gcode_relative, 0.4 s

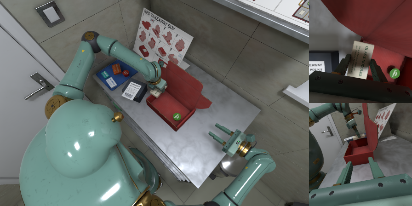R 510 -229 982, -2 98 -22, 100 2 1, 45. L 500 142 965, 25 4 -97, 12 -99 -1, 54. Base. Camera 181 -191 1670, 29 35 -89, 72 -70 -4

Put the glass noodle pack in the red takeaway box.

T2 G91 G1 X2.8 Y-31.1 Z-54.7 A0.0 B0.0 C-4.7 S46.5
